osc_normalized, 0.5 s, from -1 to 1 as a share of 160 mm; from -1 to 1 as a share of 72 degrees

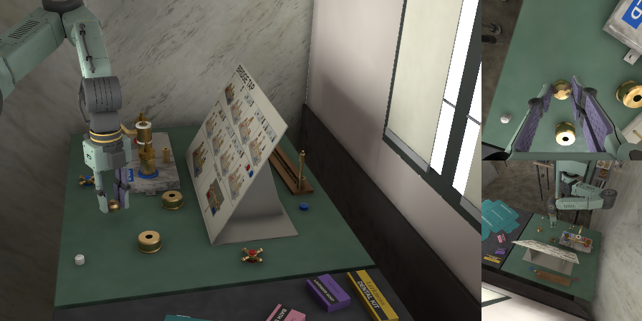R 493 -61 812, 0 0 -100, 89 45 0, 30. Base. Camera 503 -1125 1456, 22 86 -46, 97 -24 2

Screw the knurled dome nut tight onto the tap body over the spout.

[0.091, 0.312, 0.214, 0.000, -0.004, 0.561, 0.63, 0.000, 0.000, 0.000]
